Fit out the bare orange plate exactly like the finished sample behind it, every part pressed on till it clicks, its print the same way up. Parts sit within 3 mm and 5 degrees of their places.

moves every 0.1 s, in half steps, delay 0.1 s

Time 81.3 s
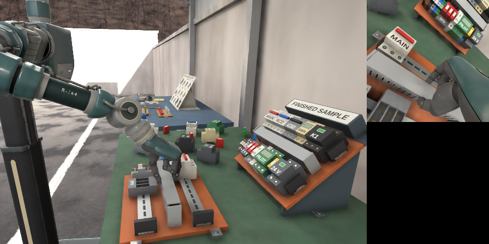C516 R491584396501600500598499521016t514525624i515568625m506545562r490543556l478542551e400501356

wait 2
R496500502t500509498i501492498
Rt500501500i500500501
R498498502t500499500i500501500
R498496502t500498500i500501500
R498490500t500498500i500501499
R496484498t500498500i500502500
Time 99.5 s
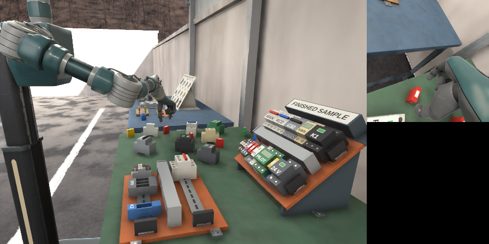C516 R478580548500600501562499579035t515512624i515581625m506544574r490540566l479539560e451529445

R500546500500498498500t500501500i500499500m499500500r501500500l500500499
R500542500t500506500i500493500m500500499r500500499
R498534500t500498501i500502501m500500501r500500501l500500501
R498518500t500498500
R496506500
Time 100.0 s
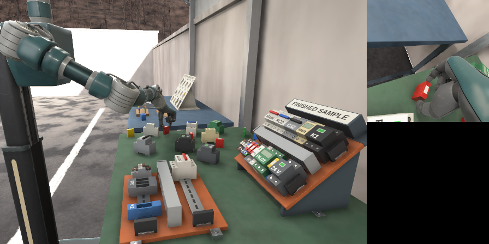C516 R479591547500600501561499579028t515517625i515576626m506543573r490540566l479539559e448534446

hold
hold
Rt500503500i500496499
Rt500509500i500491499
Rt500502500i500497500
Rt500505499i500495499m500500499r500500499l500500499
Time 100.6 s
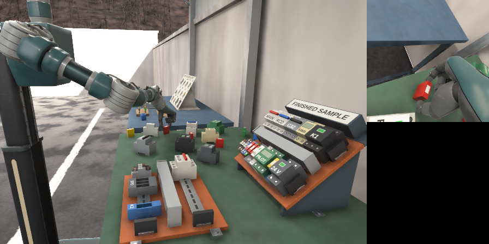C516 R479591547501600501561499579023t515520624i515573625m506544574r490540566l479539560e448535446

Rt500501500i500499500m500500501r499500500l501500500
Rt500503500i500496500m500500501
Rt500503501r500500501
Rt500504500i500496500
Rt500505499i500496499m500500499r500500499
Rt501511497i501489497m500500497r500500497l500500498
R498496500t501516496i502484496
R498474500m500500497r500500497l501500497
R498448500t501517496i502484496m500500497r500500497e516472496
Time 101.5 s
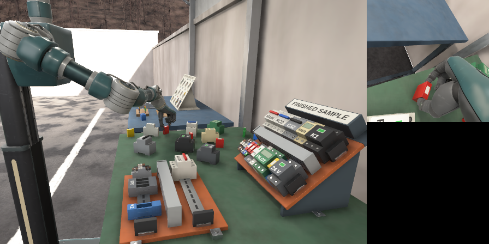C516 R479590547501600501561499579018t515523624i515569625m506543572r490540564l479539558e448535446

R498420498m500500497r500500497l501501497
R499410490500502500500m500500497r500500497
R498428464500506500500
R494456432500510500500m500500497r500501497l500500498
R494478398500514500500e501494405
